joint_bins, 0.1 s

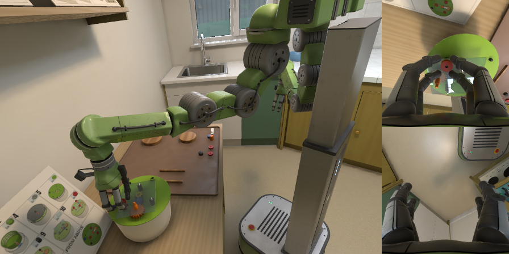R joints 48 -33 41 109 109 160 -29, 251 -384 35, 0 0 -100, 0 100 0, 126, tips 18 -74 147, 18 74 147, -18 74 147, -18 -74 147. L joints 75 43 42 18 134 130 -162, 239 767 162, 0 0 -100, 76 -65 0, 15, tips 18 15 147, 18 -16 146, -18 -16 146, -18 15 147. Torso joints 746. Base. Camera -267 874 647, 66 -57 -49, -69 -71 -12

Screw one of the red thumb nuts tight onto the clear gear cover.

128 128 128 128 128 128 128 255 128 128 128 128 128 128 128 128 128 128 128 128 128 128 123 135 125 132 164 31 128 128 128 128 128 128 128 128 128 128 128 128 128 128 128 128
